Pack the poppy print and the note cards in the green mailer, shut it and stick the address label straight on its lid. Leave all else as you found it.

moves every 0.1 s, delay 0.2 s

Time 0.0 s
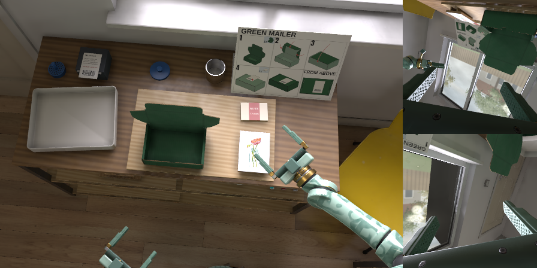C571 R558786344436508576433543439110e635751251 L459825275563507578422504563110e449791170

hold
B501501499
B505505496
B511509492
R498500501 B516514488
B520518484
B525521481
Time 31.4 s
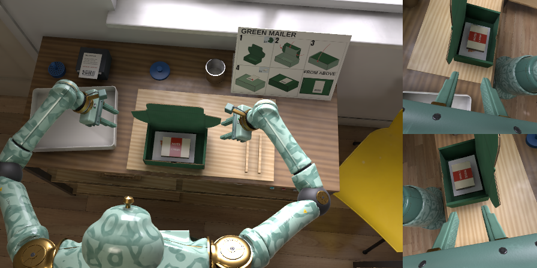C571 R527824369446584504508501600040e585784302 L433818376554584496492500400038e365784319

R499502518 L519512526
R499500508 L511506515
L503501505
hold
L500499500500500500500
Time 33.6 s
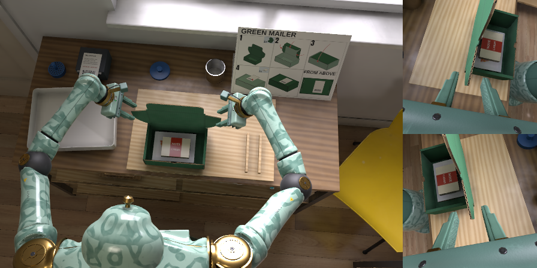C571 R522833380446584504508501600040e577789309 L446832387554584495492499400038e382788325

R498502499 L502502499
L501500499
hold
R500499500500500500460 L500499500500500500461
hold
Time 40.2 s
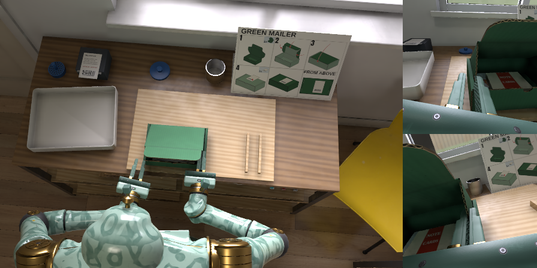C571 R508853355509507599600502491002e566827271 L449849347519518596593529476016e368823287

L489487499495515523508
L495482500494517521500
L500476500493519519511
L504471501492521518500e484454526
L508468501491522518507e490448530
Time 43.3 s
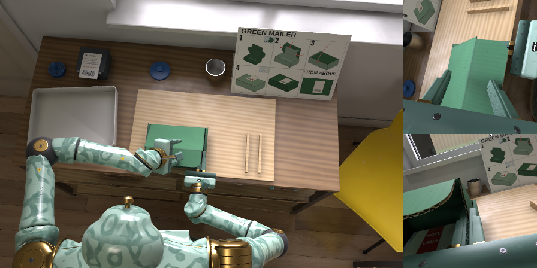C571 R508854355509507599600502491002e565827271 L487833352544579542494549413062e392775331

L499509503
R500498500499500500514 L499499499
L499493497
R499499497 L499492496
R498500487 L499495498
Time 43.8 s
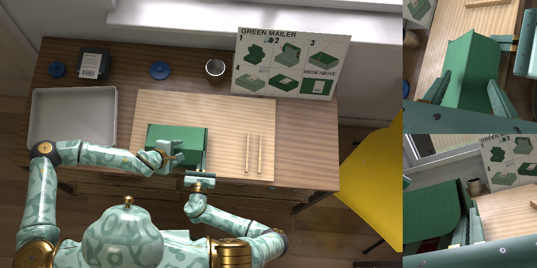C571 R508853355509508599600502491016e566827271 L487839353544580542493549413063e393778331

R498498477
R498497472
R497497473
R498499483
hold
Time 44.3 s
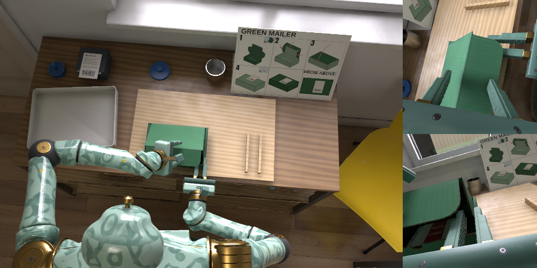C571 R507852347509508599600502491016e567827266 L487837352544579542494549413062e392778331

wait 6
R500500500
hold
hold
R507501499497501500500e506496501
R516501499492502501500e514491500
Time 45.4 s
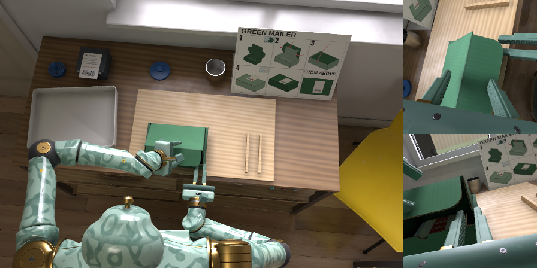C571 R507852342509508599600502491016e567828263 L487837352544579542494549413063e392778331

R529502499486503501500e524484497
R538503500481503500506e531476497
R536503508478499499500e533470506
R528502517476495498508e531467517
R519502527476490497500e526466527
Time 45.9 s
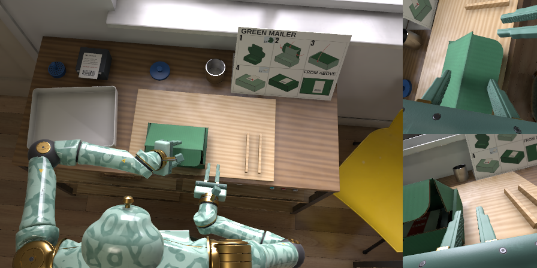C571 R522854344511535593599499488022e580817264 L487837352544579542494549413063e392777331

R511502533476486496509e521466533
R507502537477483496500
R505501537477482496509
R502500537479481497500
R497500537482480497500
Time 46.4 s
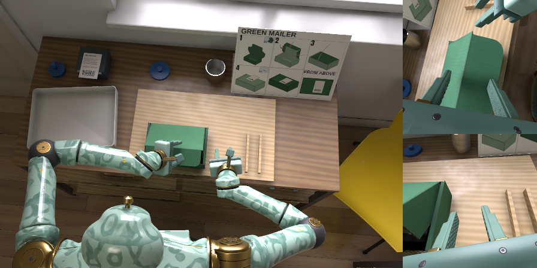C571 R528855360496567574599491513049e588803277 L487837352544579542494549413063e392778331

R492500538486479497500
R488500537488477498500
R483500537491476499500
R478500537494475499500
R475501537496475500500
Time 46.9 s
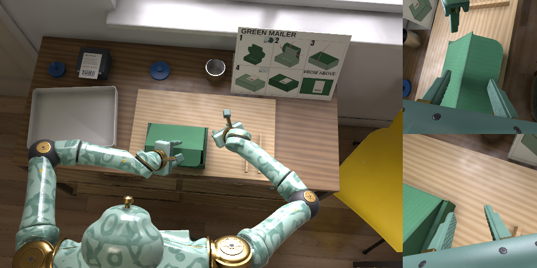C571 R525855380477586546585495552048e583795297 L487837352544580542494549413063e392777331

R473502535496476500500
R470507527497480500500
R466513517499486500500
R463520506500493500500
R463523498
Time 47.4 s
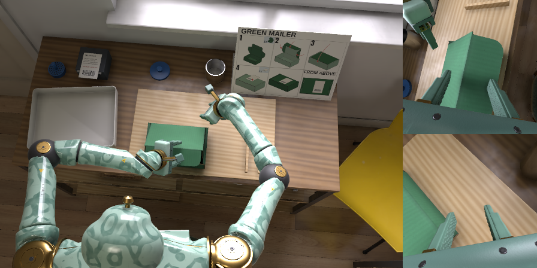C571 R508858399461588526555500583048e558796319 L487837352544580542494549413063e392777331

R471520493
R481512491
R490506489
R496502489 L500501500501500500494
R500500493 L500505502
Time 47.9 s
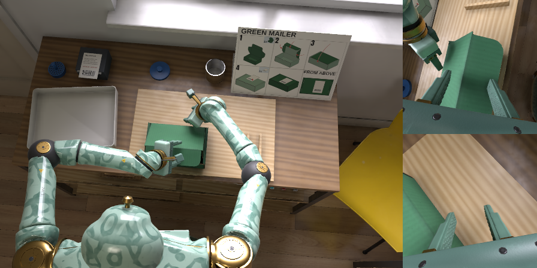C571 R494866395460588525554500584048e550800320 L487837352544580542494549413063e392777331

R501500496499500500503 L500510504501501500488
L501511507502501500500
L501510509503500500492
L501511509505500500500
L500512507506500500500
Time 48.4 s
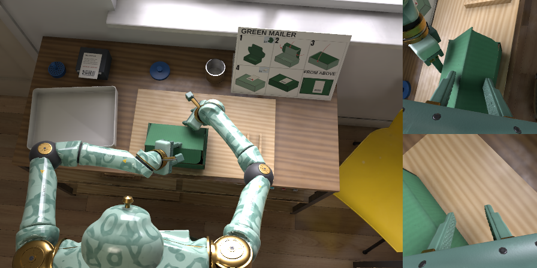C571 R494866394460588525554501584050e551800319 L487841354545578543493551414041e393780330

L500508504
hold
hold
L500507499
L500512497499500500500
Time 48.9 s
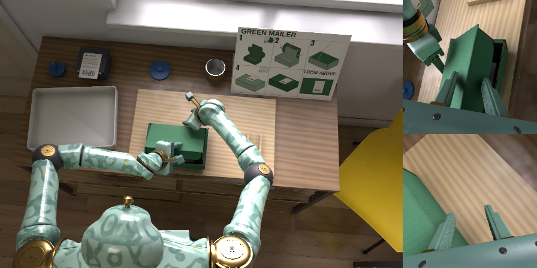C571 R494866394460588525554501584050e551800319 L487844356545576547493555417041e393783329

L500514497497500500500
L500514497496500501490
L500513496495499501500
L500511495494499501506
L500507493492500501500
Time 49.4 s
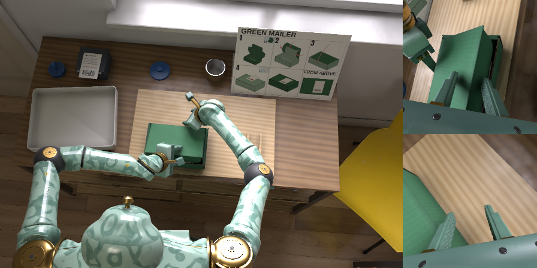C571 R494866394460588525554501584050e551800319 L487850354544579543493551414034e394786328

L499503491491500501504
L499501489490500501500
L499501489491500500503
L499505492494500500500
L499508494498500500500
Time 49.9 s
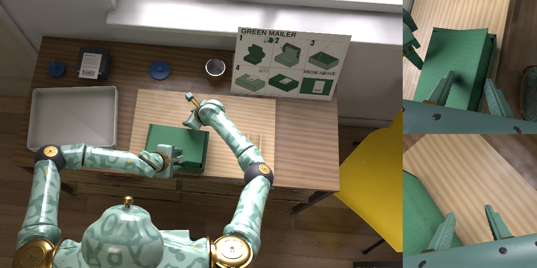C571 R494867393460588525554501584051e552801319 L487852350543585532493538408056e394785329

L500512494502500500500e502507498
L500513495505500500500
L500513496505500500500
L500513498504500500503
L500513498504500500500
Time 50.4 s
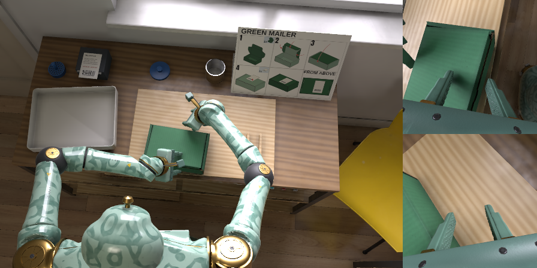C571 R494867394460588525554501584051e552801319 L487858348543584534493541409056e394789328

L500511499504500499500
L500507498
hold
hold
R500495501 L499497498499500501497
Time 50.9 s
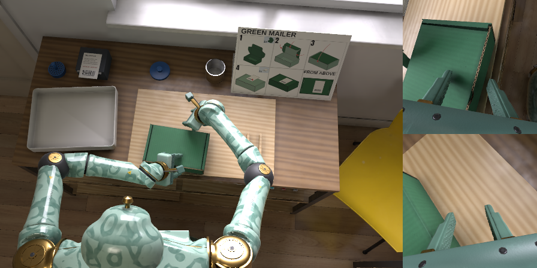C571 R494866394460588525554501584051e552801319 L487861347544581539493546411060e394793326

R500487503 L499490498
R501475504501500500500 L497478501
R503466502501500500486 L492469506500500500503
R508463491501501502500 L480469517501500501500
R512463478502502503470e539486487 L468474528502499502504
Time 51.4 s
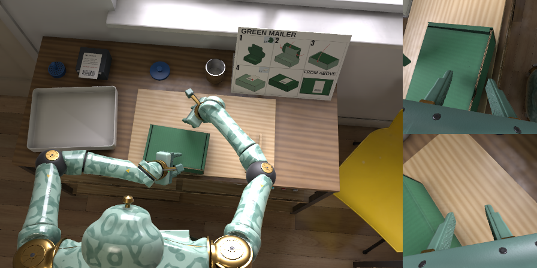C571 R495857395460588526554500584050e555797320 L485853348543581538493546411058e392788328

R516464467503502504500e547485478 L461477536503498502500
R518464461503502505488 L457479539503498502500
R518465460503502505500 L457480540503499502500
R516469463502502505494 L457480540503499502504
R512477472501501504500 L456480540503498502500e475476492
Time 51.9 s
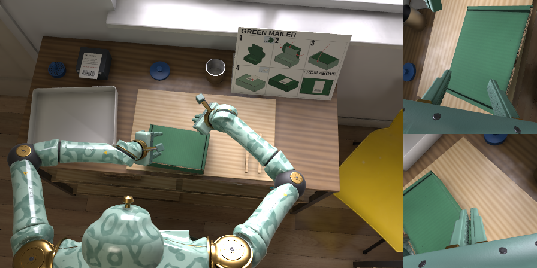C571 R502839381456584532557499582005e573791312 L466842364540581543494549413062e378777327

R508485482501501503500 L456480540503498502503
R504493492 L457480540504498502500
L458482539504498502500
R499500499 L458487539504497502500
L458491539505497503500
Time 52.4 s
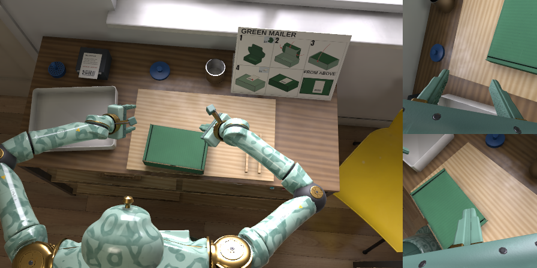C571 R507830371453581535560500580000e586785301 L440830388535579549494555416069e364764322

L458496539507496504500
L457500539508496505500
L458506538509495506500
L458509539510495506500e504509502
L458511539511495506500e507511504
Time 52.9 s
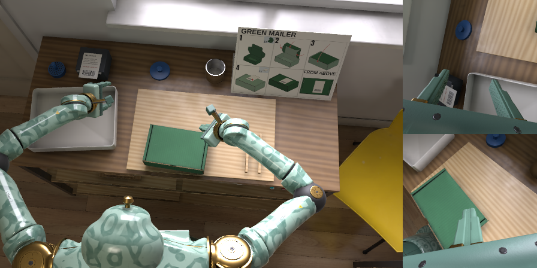C571 R507830370453581535559500580000e586785301 L417829409525575561496564423069e361765320

L459511538511494507500
L461511536510494506500
L465510532509495505500
L473508524507496505500
L483505515505497503500
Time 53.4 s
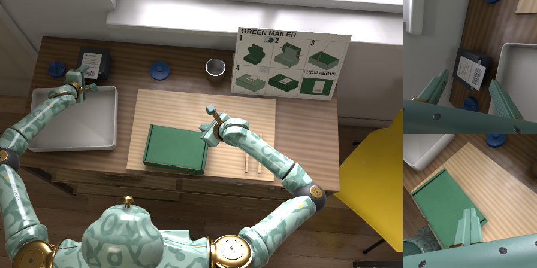C571 R507830370453581535559500580000e586785301 L395834428511565575495576435069e367773323

L493502507
hold
L501500500
hold
hold
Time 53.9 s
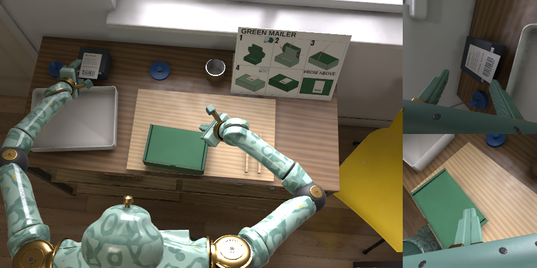C571 R507830370453581535559500580000e586785301 L390836432507562578494578438069e370775324

hold
hold
hold
L501499500
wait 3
R500502500 L500503500e499506499
R500510500e500512501 L500510500e496520498
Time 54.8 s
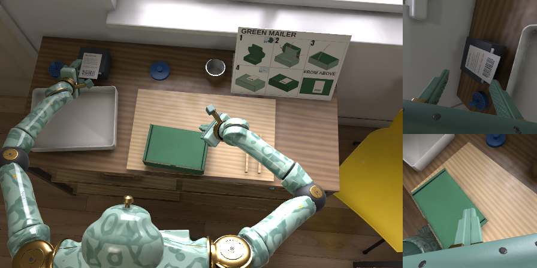C571 R507830370453581535559500580000e586785301 L391836433507562578494578438069e370775324

R500519500499500500500e500523501 L500519500e493534497
R500524500e500528501 L500525500e493540497
R500525500e501527501 L500526500e494540497
R500522500e502525501 L500521500e494537497
R500517499e502522502 L500515500e492534497
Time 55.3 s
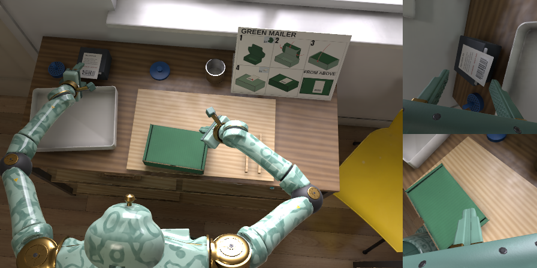C571 R507839371453581534559501580000e586797301 L391845433507563578494578438069e368792323

R500509499501500500500e503518502 L499507500501500500500e491528497
L500500500e495516497
R500498499 Le499505498
hold
hold
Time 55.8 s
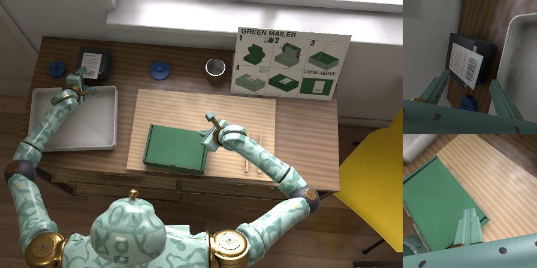C571 R507845371453581535559500580000e587804302 L390850433507562578494579438069e365803322

hold
L500502502
L500503506
L500506511
L500509515
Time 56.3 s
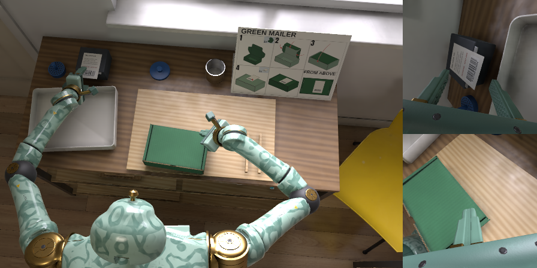C571 R507845370453581535559500580000e587804302 L390851433507562578494579438069e366804323

L500509515
L501507512
L501506508
L500504505
hold
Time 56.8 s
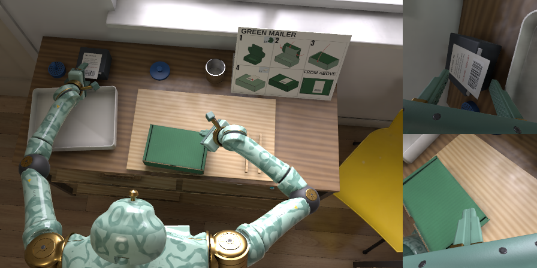C571 R507845370453581535559500580000e587804302 L391855440508562578494578438069e376804327

hold
hold
L500500500501500500460
L500500500501500500460
L501500499500500500460
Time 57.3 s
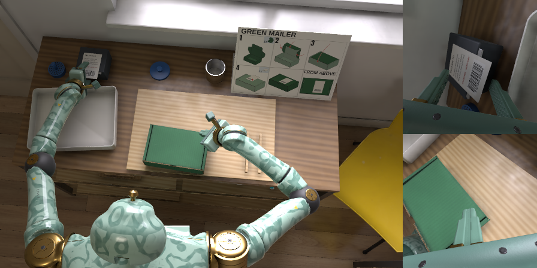C571 R507845370453581535559500580000e587804302 L391857441507562578494579439068e379804329

L501499499500500500462
L500499500
hold
hold
hold
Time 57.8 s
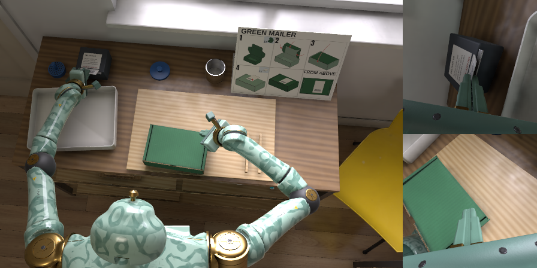C571 R507845370453581535559500580000e587804302 L391857441507561579494579439000e379804328

hold
hold
L499500500
hold
hold
L499492493
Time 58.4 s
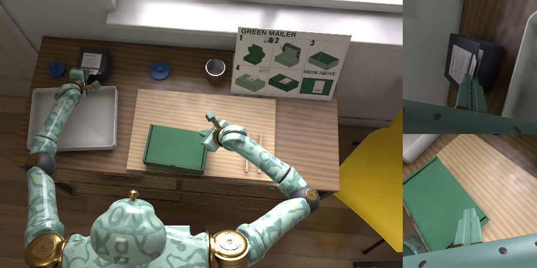C571 R507845370453581535559500580000e587804302 L391856442508561579494579439000e379804329

L499483486499501500500
L505476476498501500500
L514472472498500500500
L525474468498500500500
L535477464498501500500
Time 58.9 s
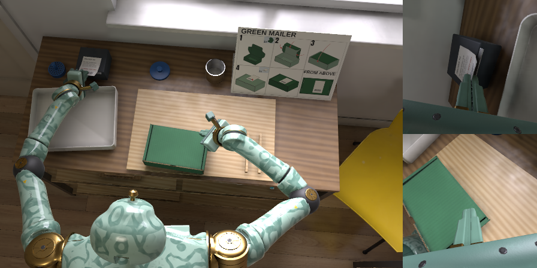C571 R507845370452581535559500580000e587804302 L391851436508562578494578438000e369802325

L545483461498501500500
L552488459498501500500
L554492460498502500500
L554493460e510504505
L553493460499502500500
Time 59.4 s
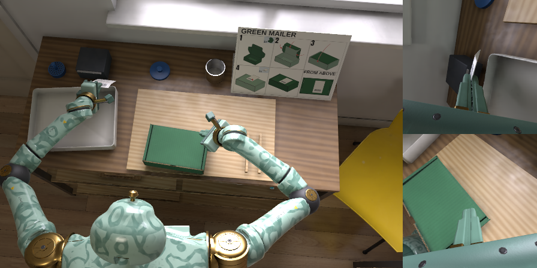C571 R507845370452581535559501580000e587804302 L411840417508565576493576436000e361802320

L553493461499502500500
L554494460499502500500
L554494459499502501500
L553495459
L552496459499501500500
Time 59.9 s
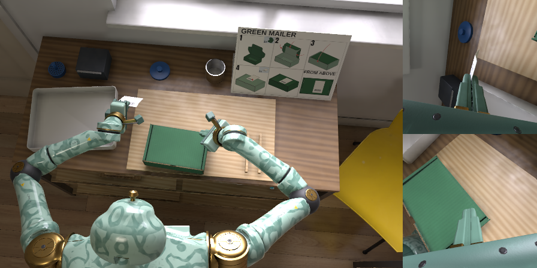C571 R507845370453581535559501580000e587804302 L443837395511566574491575435000e373807325

L550499460e540510508
L547501461
L545502461
L542503463
L532502472
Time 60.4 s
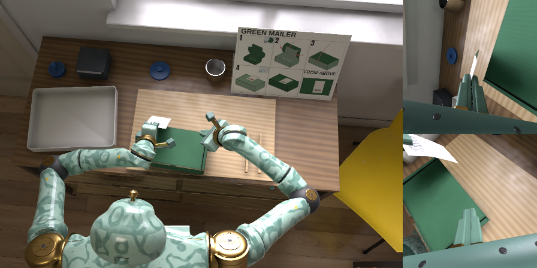C571 R507845370453581535559500580000e587804302 L468836375511567573490574434000e390812328

L520502482
L509501491
hold
hold
hold
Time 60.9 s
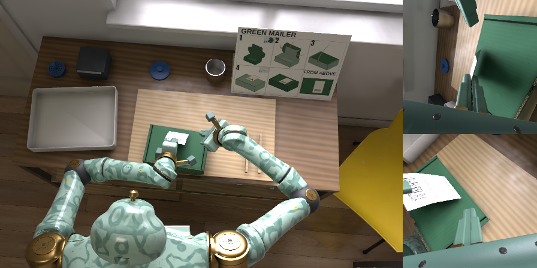C571 R507845370453581535559501580000e587804302 L483838363511567573490574434000e406818326

L499505501
L498510501500499500500
R495501500 L498513497
R488503500 L498512491
R478505501 L498513488
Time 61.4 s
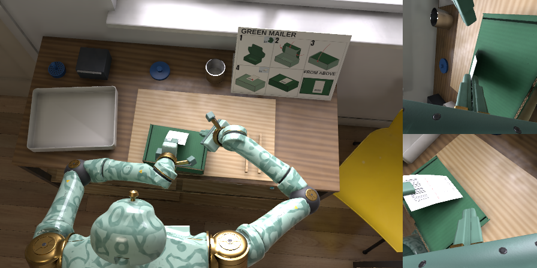C571 R507845370453581535559500580000e586804302 L482841363511567573490574434000e405819326

R470508502 L498513489
R464510502 L498514490
R464510502 L498515491e498504497
R470512501 L498515493
R478514501 L499514495
